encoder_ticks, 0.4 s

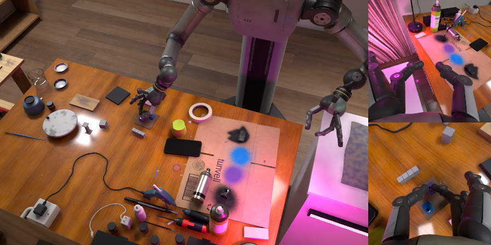R joints 3 32 -6 116 -13 -88 157, 562 -403 58, 50 -43 -75, -64 -77 1, 4, tips 0 -11 145, 23 77 145, 0 10 146, -23 77 145. L joints -13 50 31 135 -64 -17 168, 515 318 220, 79 -37 -50, -43 -90 -1, 24, tips 0 22 145, 23 -103 129, 0 -20 147, -23 -103 129. Torso joints 663. Camera 1323 185 1217, -54 -27 -80, -38 92 -5
2083,2417,1977,3368,1897,1044,3832,4,0,-11,145,23,77,145,0,10,146,-23,77,145,1898,2615,2403,3579,1324,1852,3956,24,0,22,145,23,-103,129,0,-20,147,-23,-103,129,663

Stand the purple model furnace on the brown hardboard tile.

2083,2417,1977,3369,1896,1044,3831,6,0,-12,145,23,77,145,0,11,146,-23,77,145,1898,2615,2403,3579,1324,1852,3956,25,0,22,145,23,-103,129,0,-20,147,-23,-103,129,663
